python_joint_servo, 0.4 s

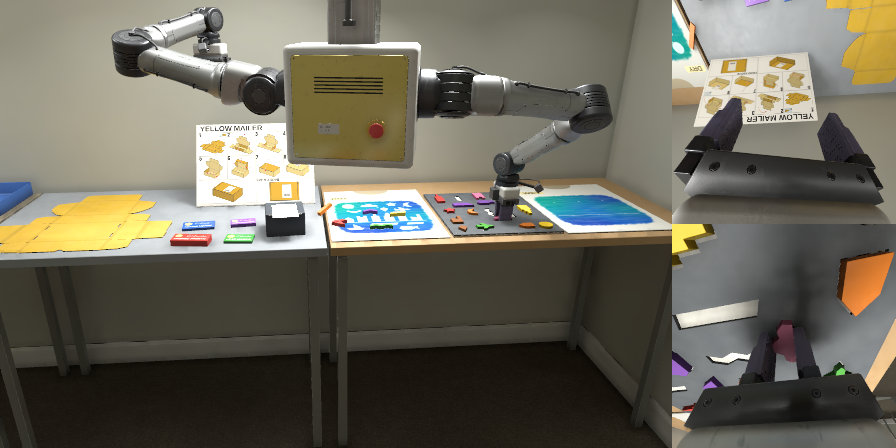R joints 76 71 -117 106 72 -54 -63, 390 -432 24, 0 0 -100, -97 -26 0, 25. L joints 6 102 12 108 108 -103 21, 366 515 446, 0 0 -100, 0 100 0, 94. Torso joints 390. Base. Camera -1267 -189 613, 92 17 -36, 18 -98 -1
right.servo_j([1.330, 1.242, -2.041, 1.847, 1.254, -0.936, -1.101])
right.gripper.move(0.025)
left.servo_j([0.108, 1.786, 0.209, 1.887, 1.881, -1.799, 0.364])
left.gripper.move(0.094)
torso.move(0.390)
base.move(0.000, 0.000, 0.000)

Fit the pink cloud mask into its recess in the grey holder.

right.servo_j([1.328, 1.240, -2.040, 1.844, 1.256, -0.933, -1.104])
right.gripper.move(0.040)
